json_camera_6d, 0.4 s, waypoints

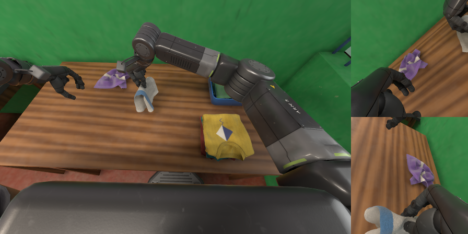R -151 -139 548, 11 56 82, -81 -42 40, 0, tips 9 36 124, 24 47 125, 8 53 128, -11 43 56, -22 42 51. L -385 -100 478, 0 50 86, -13 86 -50, 37, tips 15 -21 124, 24 -73 125, 6 -73 125, -10 -40 66, -22 -39 60. Base. Camera 567, 0 -50 -86
{"right": {"position": [-0.151, -0.139, 0.548], "rotation": [-0.572, 0.709, -0.411, -0.813, -0.424, 0.400], "gripper": 0.000, "thumb": [0.009, 0.036, 0.124], "index": [0.024, 0.047, 0.125], "middle": [0.008, 0.053, 0.128], "ring": [-0.011, 0.043, 0.056], "little": [-0.022, 0.042, 0.051]}, "left": {"position": [-0.385, -0.100, 0.478], "rotation": [0.992, 0.110, -0.063, -0.127, 0.858, -0.499], "gripper": 0.037, "thumb": [0.015, -0.021, 0.124], "index": [0.024, -0.073, 0.125], "middle": [0.006, -0.073, 0.125], "ring": [-0.010, -0.040, 0.066], "little": [-0.022, -0.039, 0.060]}, "base": [0.000, 0.000, 0.000]}

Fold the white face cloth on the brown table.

{"right": {"position": [-0.163, -0.133, 0.561], "rotation": [-0.548, 0.720, -0.426, -0.806, -0.320, 0.498], "gripper": 0.000, "thumb": [0.019, 0.073, 0.107], "index": [0.017, 0.031, 0.116], "middle": [0.004, 0.031, 0.114], "ring": [-0.011, 0.043, 0.055], "little": [-0.022, 0.042, 0.051]}, "left": {"position": [-0.385, -0.099, 0.478], "rotation": [0.992, 0.111, -0.064, -0.128, 0.858, -0.498], "gripper": 0.037, "thumb": [0.015, -0.021, 0.124], "index": [0.024, -0.072, 0.125], "middle": [0.006, -0.073, 0.125], "ring": [-0.010, -0.040, 0.066], "little": [-0.021, -0.039, 0.059]}, "base": [0.000, 0.000, 0.000]}
